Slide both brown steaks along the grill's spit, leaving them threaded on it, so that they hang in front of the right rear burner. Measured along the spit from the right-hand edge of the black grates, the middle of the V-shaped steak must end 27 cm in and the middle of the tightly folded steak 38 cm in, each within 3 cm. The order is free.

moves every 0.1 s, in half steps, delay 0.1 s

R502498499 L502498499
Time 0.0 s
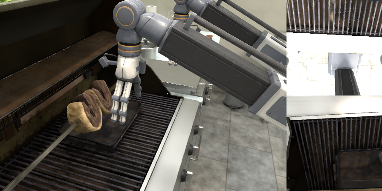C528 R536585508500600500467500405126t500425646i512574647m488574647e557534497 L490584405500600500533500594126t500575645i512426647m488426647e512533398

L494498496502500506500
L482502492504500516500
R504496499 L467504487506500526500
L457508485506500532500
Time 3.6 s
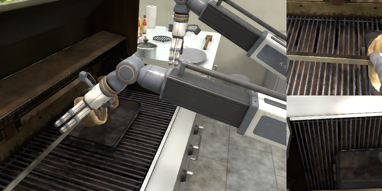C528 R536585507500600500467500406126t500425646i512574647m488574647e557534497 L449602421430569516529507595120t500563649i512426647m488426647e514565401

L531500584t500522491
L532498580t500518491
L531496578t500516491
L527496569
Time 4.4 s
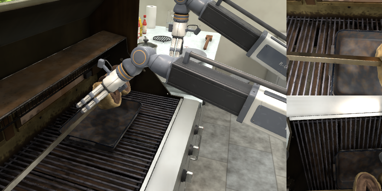C528 R535585507500600500467500405126t500425646i512574647m488574647e556534497 L458602447430569516529508595126t500576644i512426647m488426647e521565424

hold
hold
hold
hold
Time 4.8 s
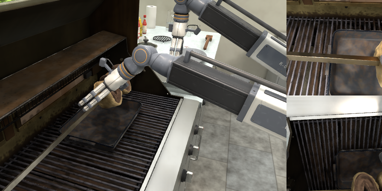C528 R536585508500600500467500405126t500425646i512574647m488574647e557534497 L458602449430569516529507595126t500575645i512426647m488426647e522565426

hold
Lt500510495
hold
hold
Lt500509496
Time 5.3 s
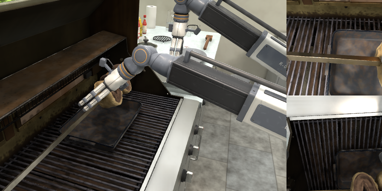C528 R536585508500600500467500405126t500425646i512574647m488574647e557534497 L458603449430569516529507595126t500577645i512426647m488426647e522565426

Lt500508496
L506496500
L511490485t500507496
L521478466t500506497
L538464448t500499500
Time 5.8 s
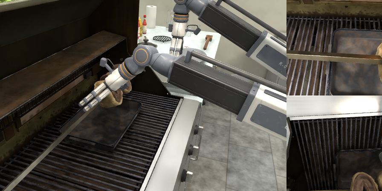C528 R536586508500600500467500405126t500425646i512574647m488574647e557534497 L459602447430570516530507595126t500583642i512426647m488426647e523565425

L554452442t500493503
L565446446t500492504
L570444455
L571446461
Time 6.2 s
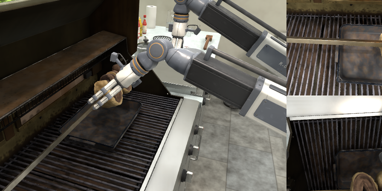C528 R536585508500600500467500405126t500425646i512574647m488574647e557534497 L471592436430569517530507595126t500577645i512426647m488426647e532558415

L565450468
L551460477
L533472487
L517486493
